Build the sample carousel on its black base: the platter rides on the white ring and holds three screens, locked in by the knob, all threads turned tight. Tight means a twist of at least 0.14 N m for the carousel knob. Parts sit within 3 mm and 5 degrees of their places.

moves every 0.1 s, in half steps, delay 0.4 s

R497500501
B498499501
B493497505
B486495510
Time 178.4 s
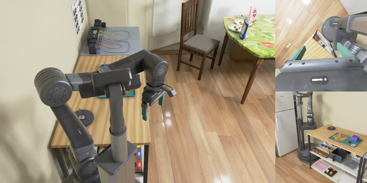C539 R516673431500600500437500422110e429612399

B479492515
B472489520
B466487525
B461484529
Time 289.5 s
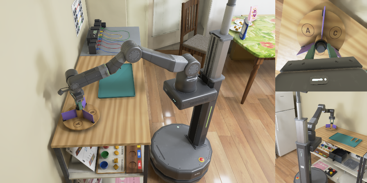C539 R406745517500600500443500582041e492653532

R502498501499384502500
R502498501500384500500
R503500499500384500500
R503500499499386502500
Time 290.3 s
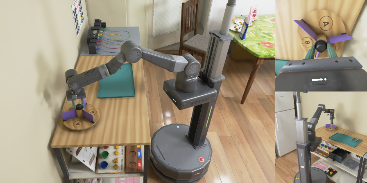C539 R406745517500600500417500444041e492653532

R502498501500392500460
R502498501500434500460
R503500502500478500460
R503498499500496500500
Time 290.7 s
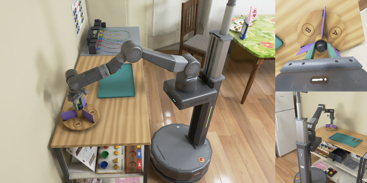C539 R406745517500600501479501402041e492653532

R503498499500500500466
hold
hold
hold
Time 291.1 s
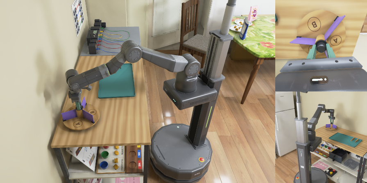C539 R406745517500600501509501400031e492653532

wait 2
R502498501500544500500
R502498501500590500500
R502498501500606500500
R502498501500606500500
R502498501500606500500
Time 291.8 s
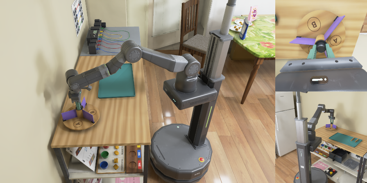C539 R406745517500600501496501400030e492653532

R502498501500606500500
R502498501501606498500
R502498501501604498500
R502498501501596498500
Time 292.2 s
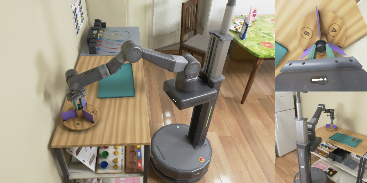C539 R406745517500600500425500434030e492653532

R502498501501582498500
R502498501501566498500
R502498501501552498500
R502498501501538498500
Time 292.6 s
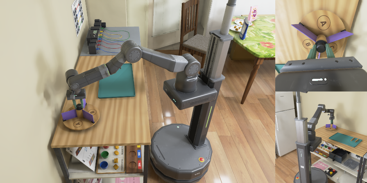C539 R406745517500600500401500512030e492653532

R502498501500528500500
hold
R502498501500506500500
hold
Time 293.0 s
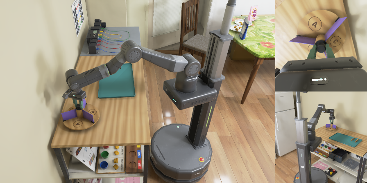C539 R406745517500600500410500543030e492653532

hold
R502498501500504500525
hold
hold
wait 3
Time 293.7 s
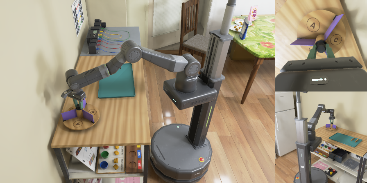C539 R406745517500600500412500548030e492653532

hold
hold
R503484502
R504466500
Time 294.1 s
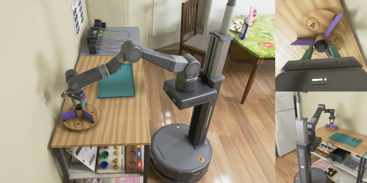C539 R406745517500600500413500549055e492653532

R513442501
R523426500
R541424502
R553438502
R544456501
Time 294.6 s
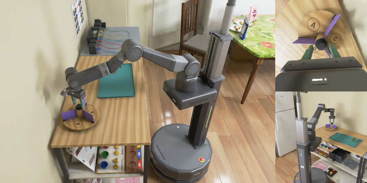C539 R407738517500600500413500549055e494649532

R528474501
R512488500
R504496500
hold
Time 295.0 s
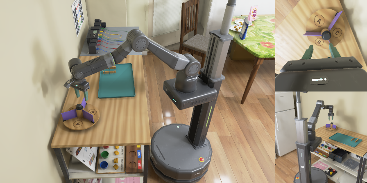C539 R417724518500600500413500549055e502635534

hold
hold
hold
hold
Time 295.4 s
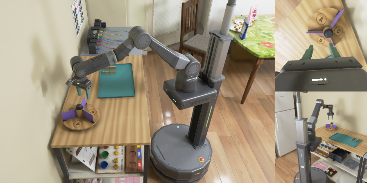C539 R417724517500600500413500549055e503633534

hold
hold
hold
hold
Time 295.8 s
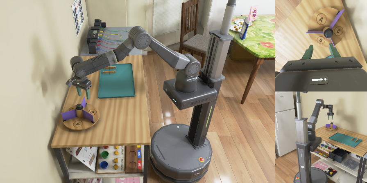C539 R417724517500600500413500549055e503634534

hold
hold
hold
hold
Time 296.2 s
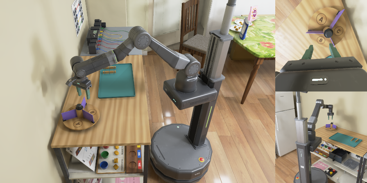C539 R417724517500600500413500549055e503634534

done
